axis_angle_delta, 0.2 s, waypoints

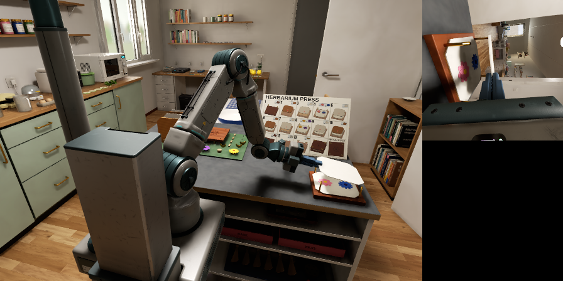R 410 -436 103, 1 -98 -18, 0 -18 98, 1. Base. Camera -451 -258 560, 87 25 -42, 27 -96 -1

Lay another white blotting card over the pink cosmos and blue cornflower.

position: 0.0 0.0 -2.1; rotation: -0.83 0.47 -0.31 0.1; gripper: 0.0
base: 0.0 0.0 0.0
